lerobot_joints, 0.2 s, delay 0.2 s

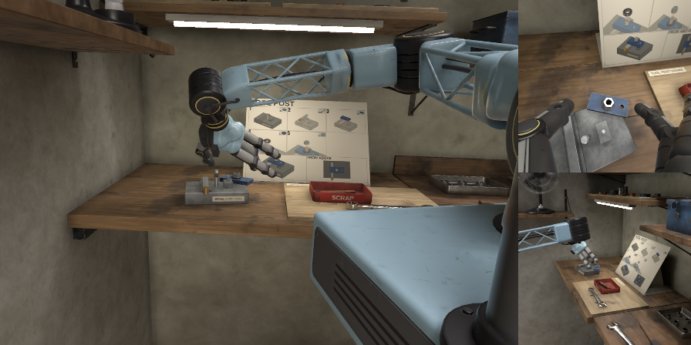R joints 21 80 81 101 56 -92 19, 839 215 97, 62 -31 -72, -44 -90 0, 104, tips 0 -64 176, 30 125 157, 0 63 178, -30 124 157. Torso joints 538. Base. Camera -182 380 326, 94 -23 -24, -23 -97 4
{"j1.pos": 20.9, "j2.pos": 79.9, "j3.pos": 80.7, "j4.pos": 101.2, "j5.pos": 56.0, "j6.pos": -92.3, "j7.pos": 18.5, "grip.pos": 68, "thumb_x.pos": 0.0, "thumb_y.pos": -64.4, "thumb_z.pos": 175.8, "index_x.pos": 30.3, "index_y.pos": 124.6, "index_z.pos": 156.8, "middle_x.pos": 0.0, "middle_y.pos": 62.7, "middle_z.pos": 178.2, "ring_x.pos": -30.3, "ring_y.pos": 124.4, "ring_z.pos": 157.1, "t1.pos": 537.8, "forward.pos": 0.0, "left.pos": 0.0, "turn_left.pos": 0.0}

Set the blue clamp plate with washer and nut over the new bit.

{"j1.pos": 19.0, "j2.pos": 81.1, "j3.pos": 78.7, "j4.pos": 97.1, "j5.pos": 56.0, "j6.pos": -95.3, "j7.pos": 22.9, "grip.pos": 69, "thumb_x.pos": 0.0, "thumb_y.pos": -65.3, "thumb_z.pos": 175.8, "index_x.pos": 30.3, "index_y.pos": 124.4, "index_z.pos": 157.1, "middle_x.pos": 0.0, "middle_y.pos": 63.2, "middle_z.pos": 178.1, "ring_x.pos": -30.3, "ring_y.pos": 123.8, "ring_z.pos": 157.8, "t1.pos": 537.8, "forward.pos": 0.0, "left.pos": 0.0, "turn_left.pos": 0.0}
